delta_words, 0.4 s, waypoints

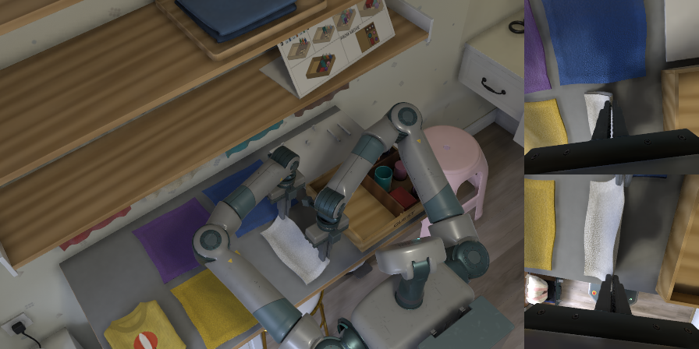R 64 1517 889, -7 100 -5, 82 9 56, 5. L -57 1517 1052, -7 100 -5, 82 9 57, 5. Base. Camera 1588, -7 78 63, 100 8 0

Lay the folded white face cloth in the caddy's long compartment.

R right 51 up 44 away 46 tipaway 0 close 5 L right 55 up 44 away 47 tipaway 0 close 5 B500500500
